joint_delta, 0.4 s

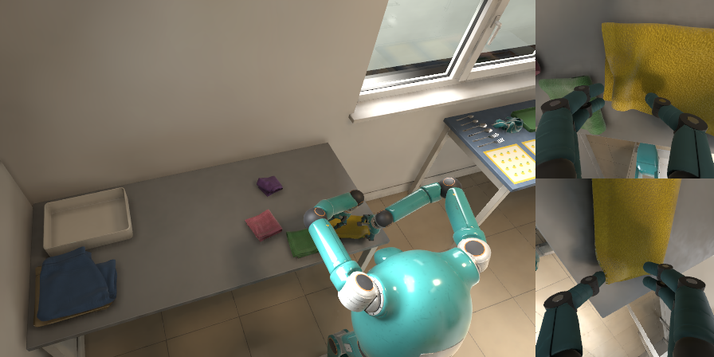R joints 89 45 -97 120 56 -77 115, 411 -110 51, 36 -10 -93, 90 -21 38, 51, tips 0 -35 145, 12 33 147, -12 33 147. L joints 91 24 -90 79 -101 88 -29, 479 56 50, 9 31 -95, -23 -92 -32, 57, tips 0 38 145, 12 -36 146, -12 -36 147. Torso joints 486. Base. Camera -354 760 1567, 60 -25 -76, -32 -95 7

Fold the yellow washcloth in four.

R500505506504515504494501t500500500i500500500m500500500 L500508505504506498495501t500500500i500500500m500500500 B500500500
